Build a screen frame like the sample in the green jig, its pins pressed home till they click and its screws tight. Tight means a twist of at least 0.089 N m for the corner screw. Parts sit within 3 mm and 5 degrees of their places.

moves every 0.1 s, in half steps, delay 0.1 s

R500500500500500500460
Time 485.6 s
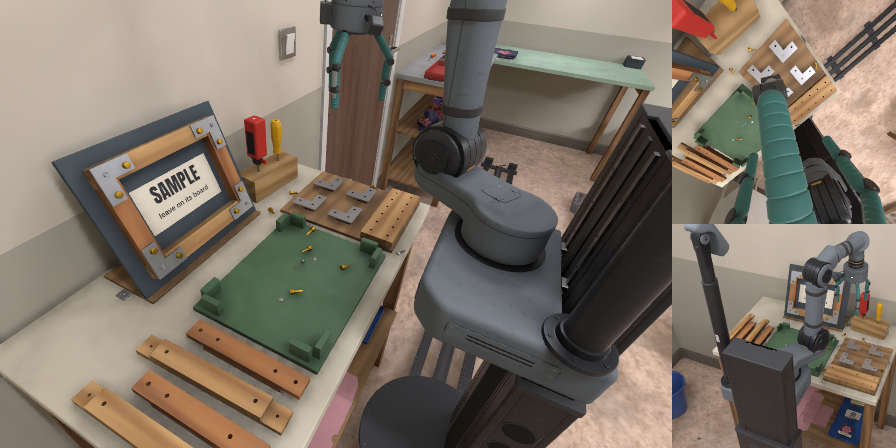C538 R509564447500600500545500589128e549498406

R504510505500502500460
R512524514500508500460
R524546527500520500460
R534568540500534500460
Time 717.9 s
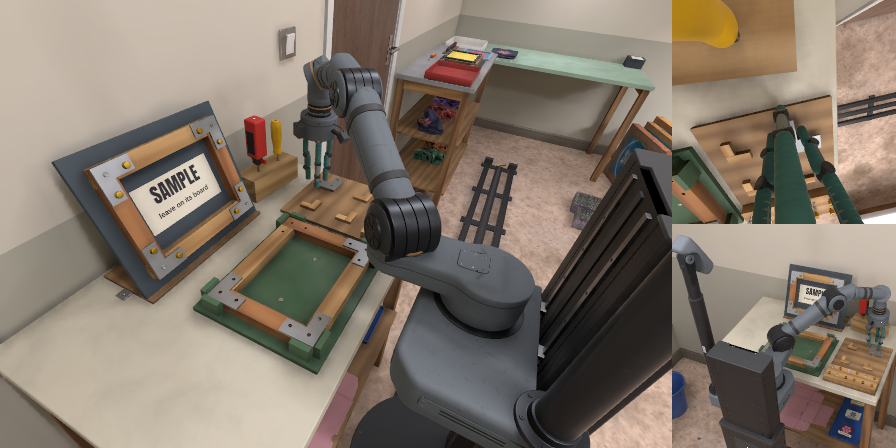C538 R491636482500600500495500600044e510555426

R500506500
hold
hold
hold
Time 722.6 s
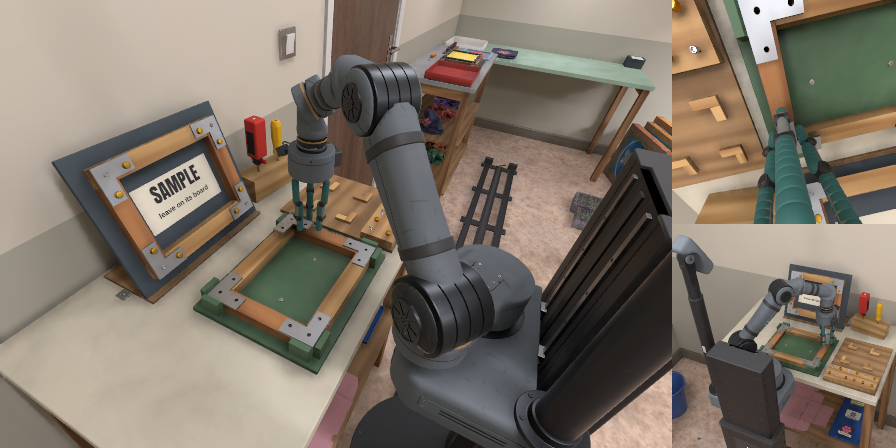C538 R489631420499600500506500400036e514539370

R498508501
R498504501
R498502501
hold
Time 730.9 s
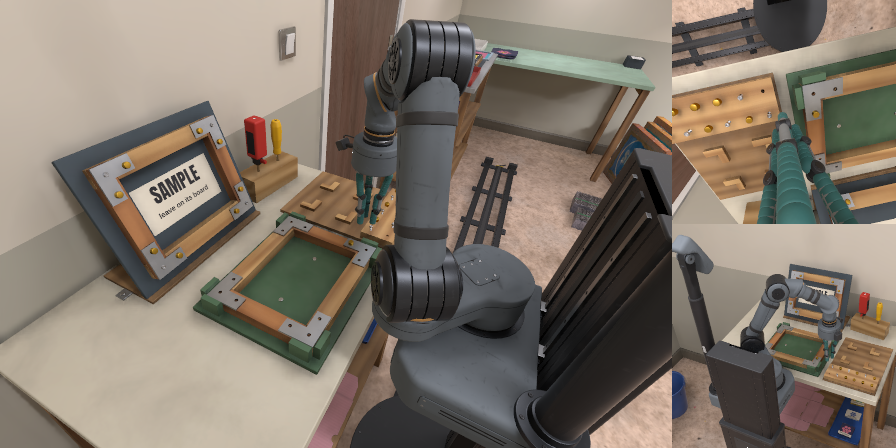C538 R525625422500600500507500400019e528526369

R532514551
R521520530
R509518511
R501514502
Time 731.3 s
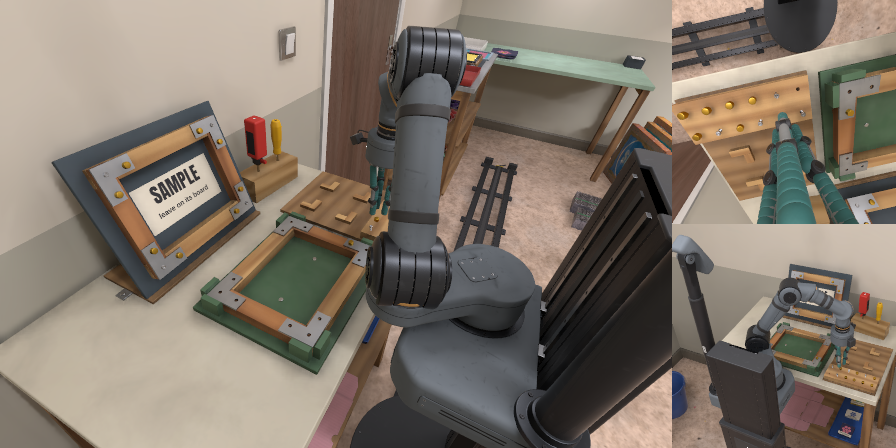C538 R532628434500600500507500400019e530529380

R500510500
hold
hold
hold
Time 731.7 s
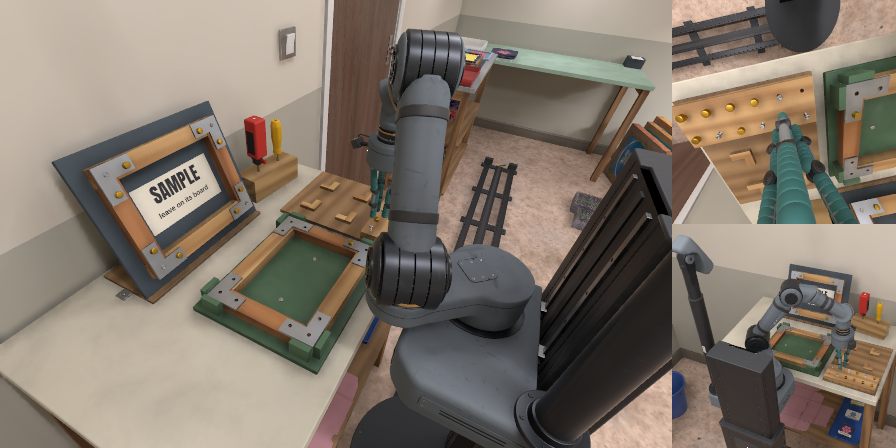C538 R533630434500600500507500400019e530530381

hold
R500510500
R499520498
R500522500
R500516500500500500481
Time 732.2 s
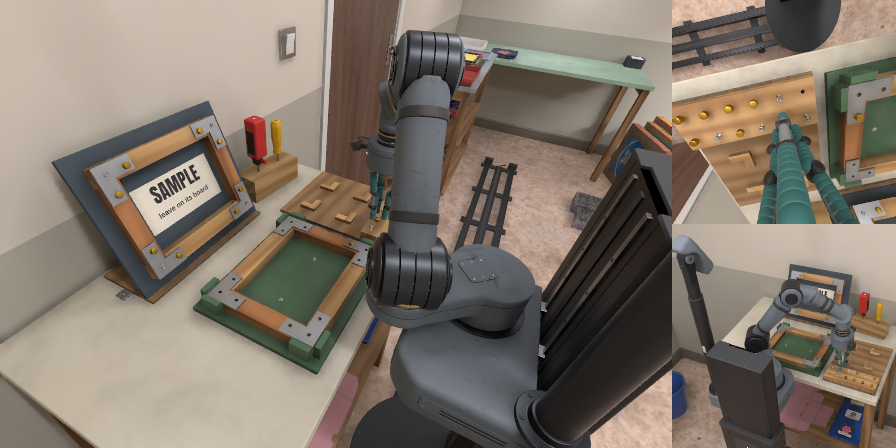C538 R533632434500600500507500400019e530530382

R500508500
R500504500
hold
hold
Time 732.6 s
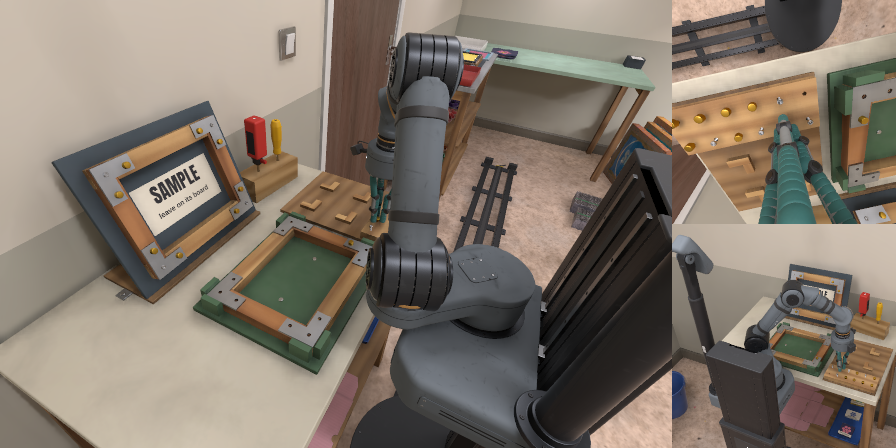C538 R533634434500600500507500400012e530531383

R498486501
R497468499
R488452496
R473446492500498500500
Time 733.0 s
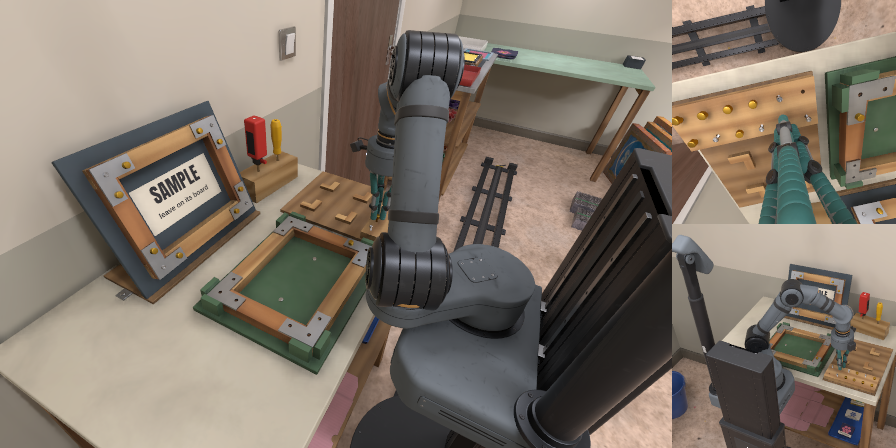C538 R532631434500600500507500400011e530530381

R444454486
R420470479500496500500
R409486475500494500500
R407496474498494501500
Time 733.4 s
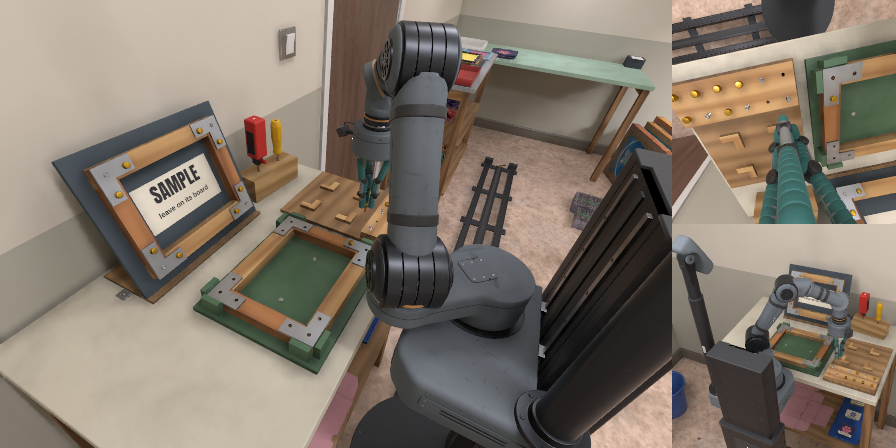C538 R521621431500600501508501400011e525527375

R407500474498496501500
R407502476501496502500
R412504476501496502500
R419508478501496502500e468516492
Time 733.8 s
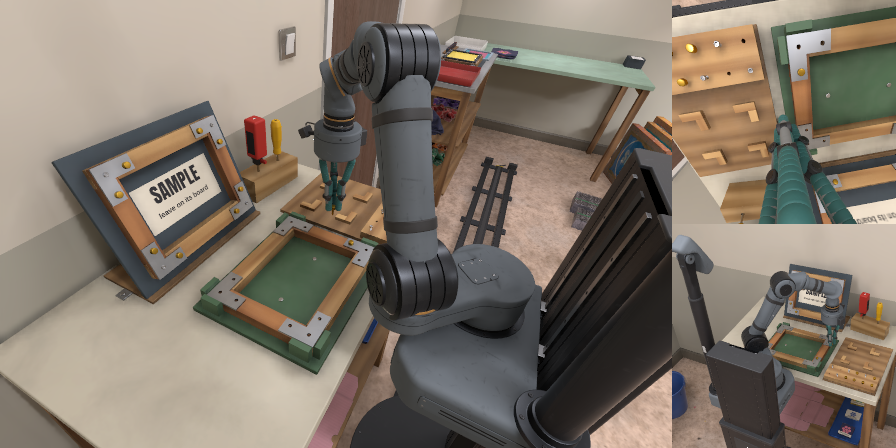C538 R500621425501600500512500401011e518527372

R442516485e476516495
R466520491499498503500e486514502
R485518495
R497516499
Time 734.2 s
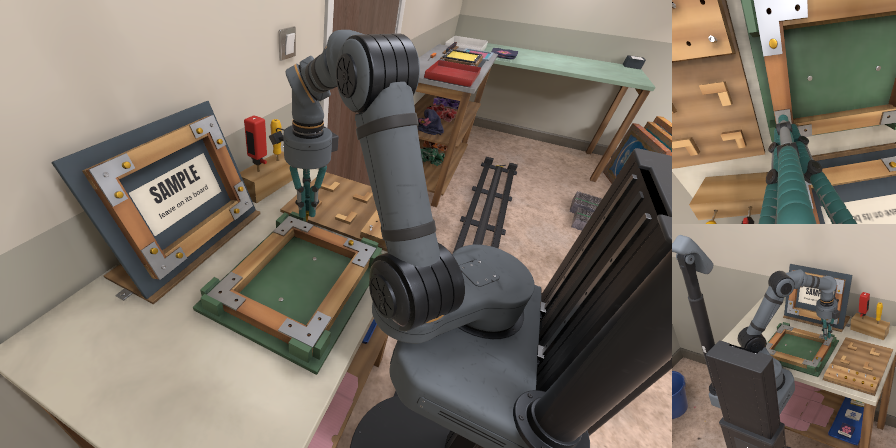C538 R487624421500600500514500401011e512531371

R500508500
R500504500
hold
hold
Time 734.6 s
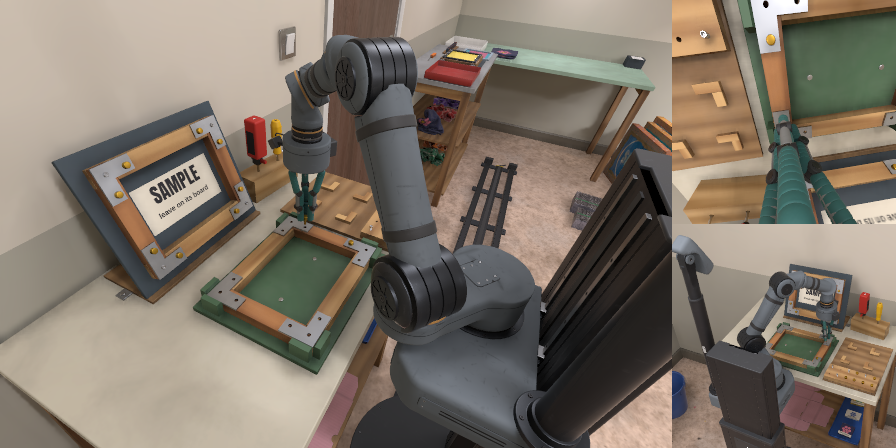C538 R486626421499600500515500401011e511531372

hold
R500514500
R503528501
R503530501
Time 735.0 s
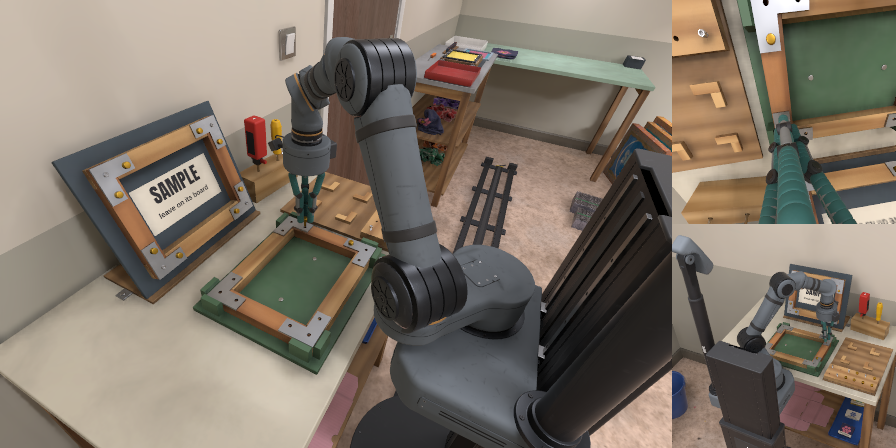C538 R486628421500600500515500401011e511532372

R500526500
R500526500
R500526500
R500524500
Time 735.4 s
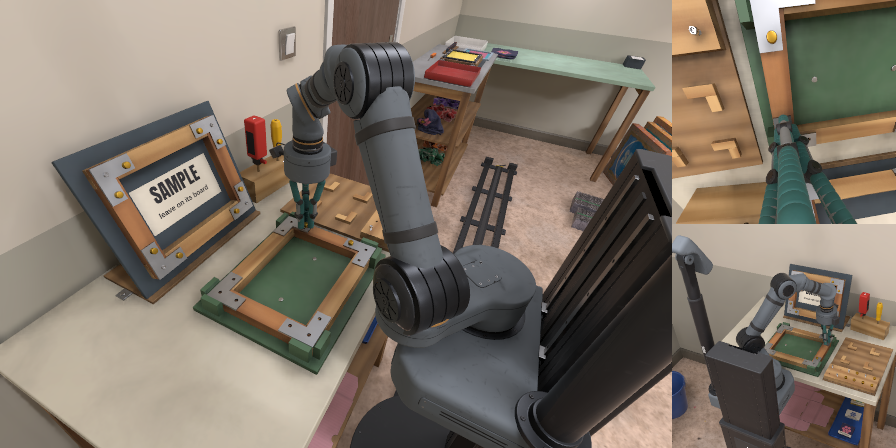C538 R486632421499600501515501401011e511533373

R499516498
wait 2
R499510498
R499506498499500498510
R499506498499500498508
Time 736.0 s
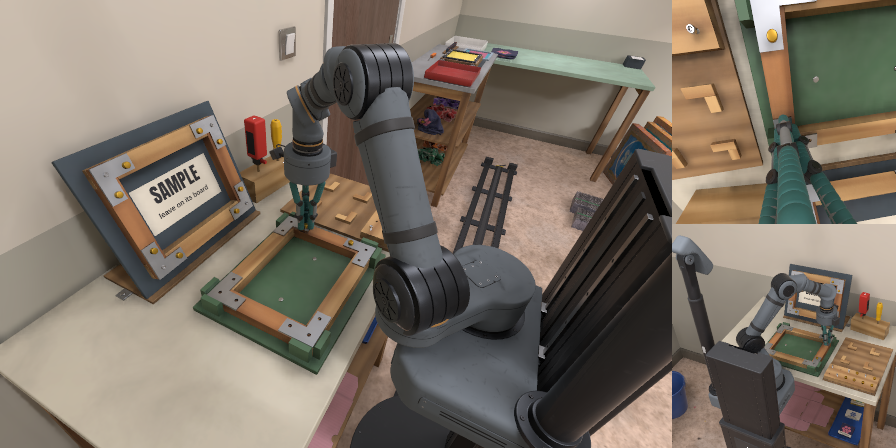C538 R486633421499600501514501401011e511534374

R499504498
hold
R500500500
R504484500
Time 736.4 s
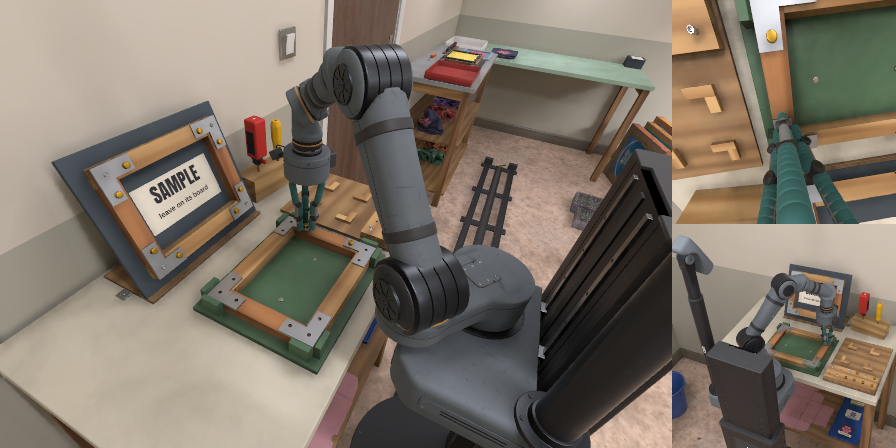C538 R486633421500600501514501401019e511534374

R515468505
R547462513
R581468522
R598482526
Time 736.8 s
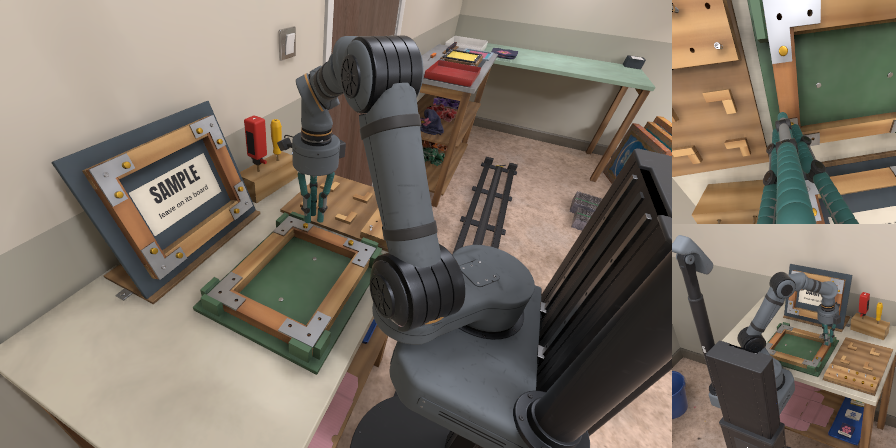C538 R494626423500600501515501401019e514531372

R602492527
R602498527
R603498528
R603500528
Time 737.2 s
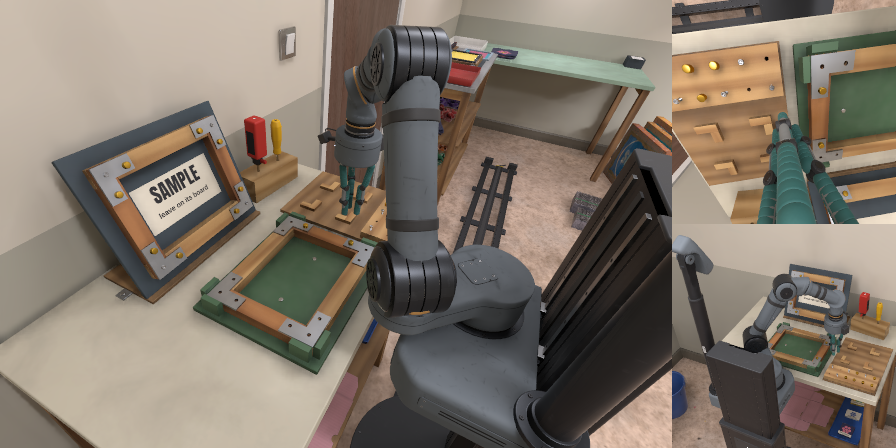C538 R516625429499600501515501401019e523528375

R602500527
R600502526
R591506525
R569514519
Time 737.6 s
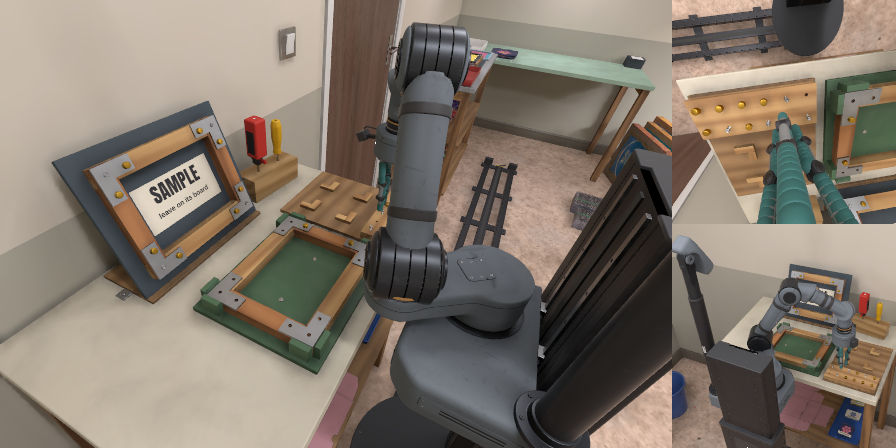C538 R539625435499600500514500401019e531528380

R544522512e521516513
R519520505
R504514500
R501508502
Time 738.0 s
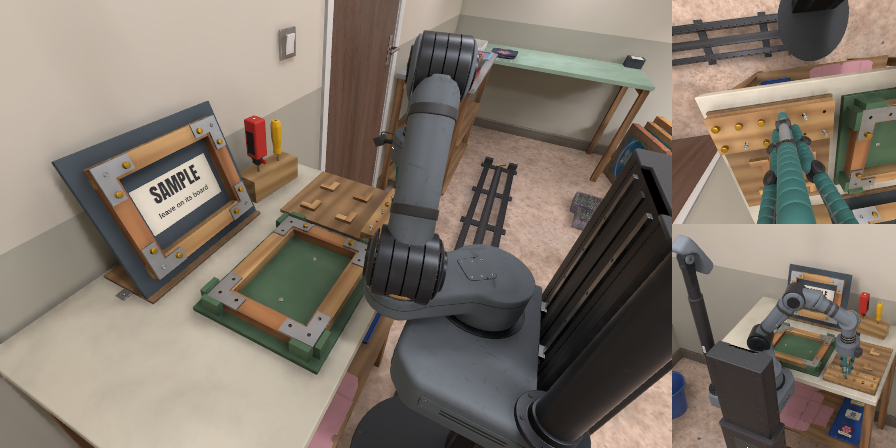C538 R547629437500600500514500401019e536531385

R498504501
hold
hold
R500500500
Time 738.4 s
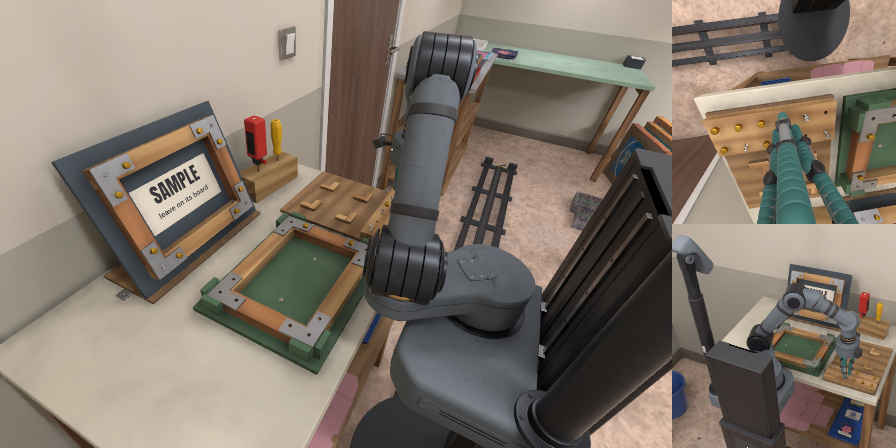C538 R547629437500600500514500401019e536531385

hold
hold
R501510502
R499520503
R501520502
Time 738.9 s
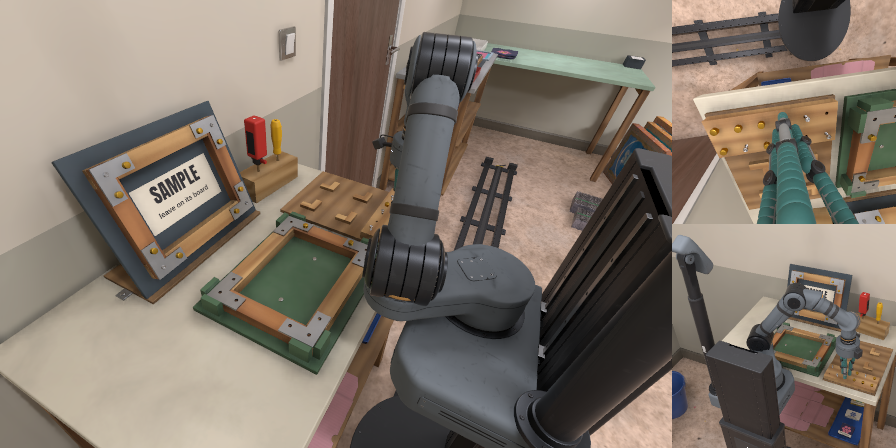C538 R547631438500600500514500401019e536531385

R500514500500498500481
R500510500
hold
hold
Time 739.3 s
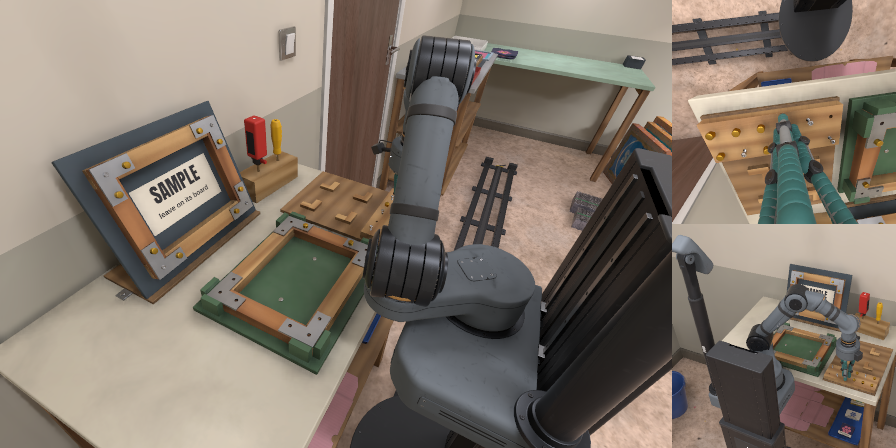C538 R547634438500600500515500401012e537533387

hold
hold
hold
R500484500
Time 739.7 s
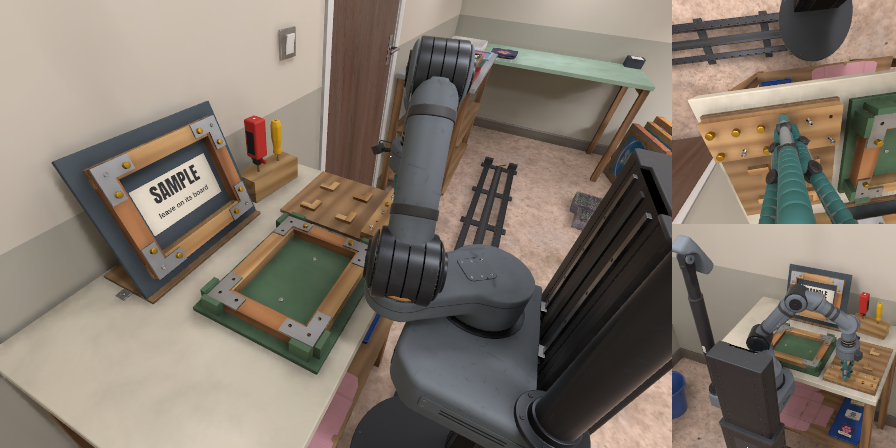C538 R547634438500600500515500401011e537533387

R498464496
R491448484500496500500
R480444467500492500500
R465458441500488500500
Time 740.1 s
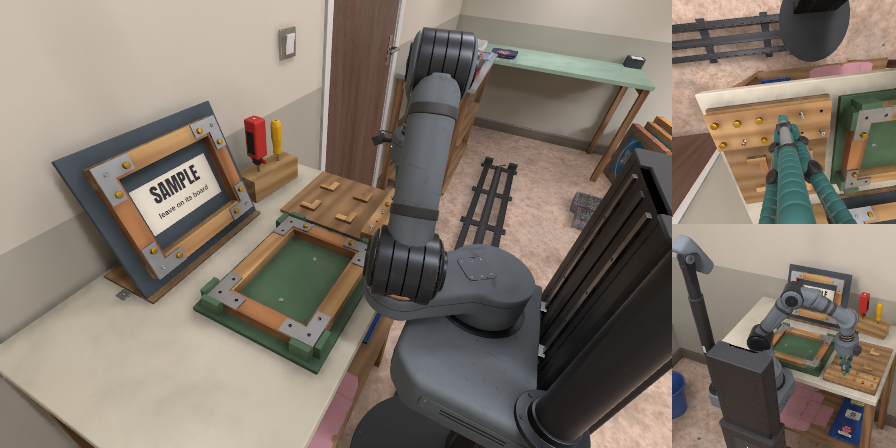C538 R546625435500600501517501402011e536530383

R454476422498482501500
R450490412498480501500
R448496411497478499500
R448500411497478499500
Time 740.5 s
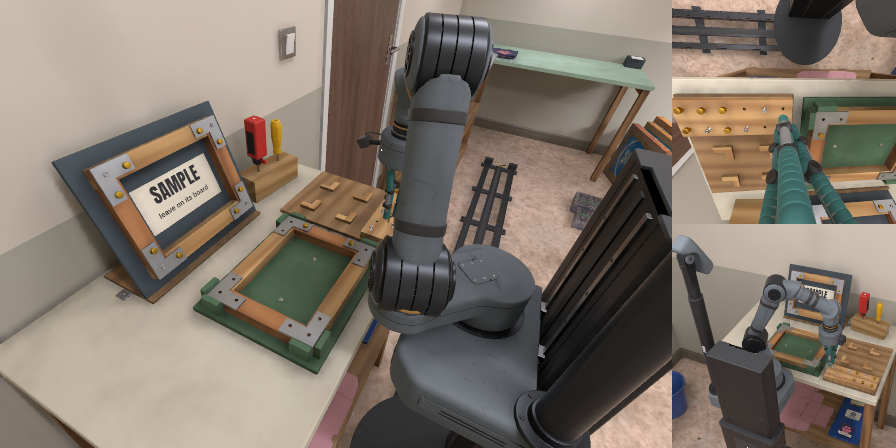C538 R536621418500600501530501405011e532523366

R448500411498476501500
R450500411498476501500
R450500411498474501500
R448500413498474501500
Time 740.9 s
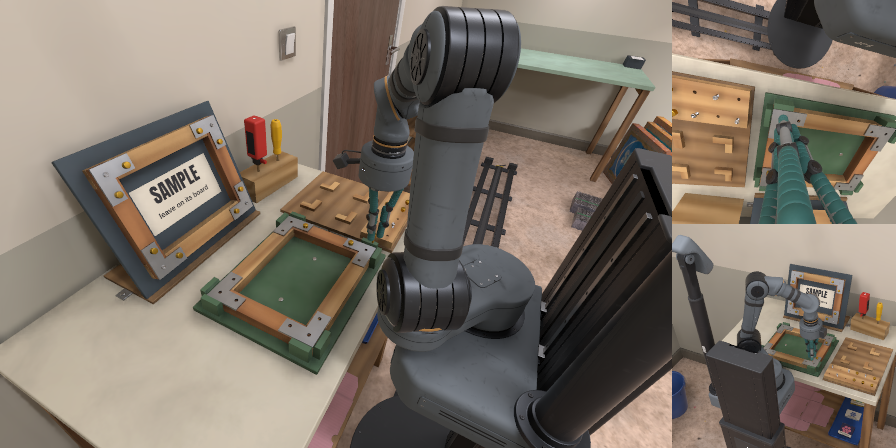C538 R524621398500600501548501412011e530519348

R448500411498476501500
R448500411498476501500
R448500411498476501500
R448500411498478501500
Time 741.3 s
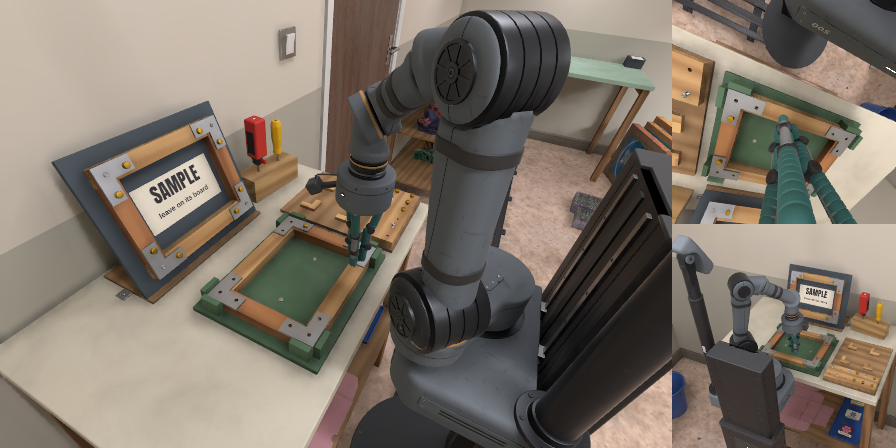C538 R513621378500600502564501423011e533518332

R448502413496478502500
R450504417496480502500
R453508424498484501500
R465516443499490503500
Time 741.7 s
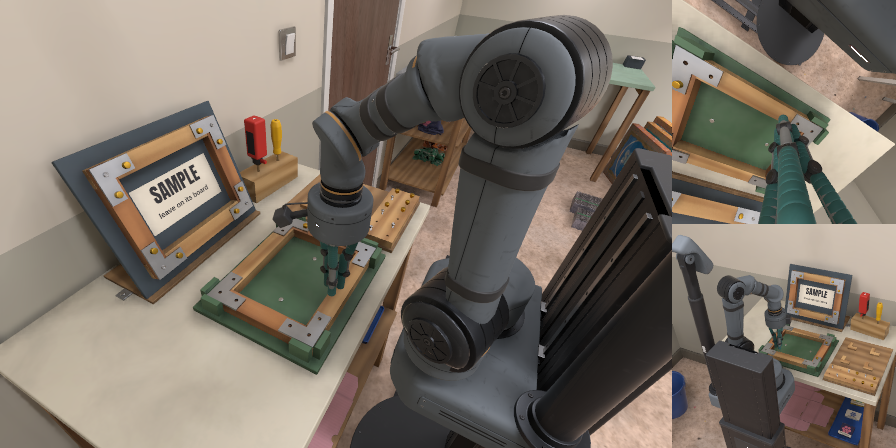C538 R502621359501600501575500434011e537517324

R478522464499494503500
R489520483
R495514498
R498508501498500501500
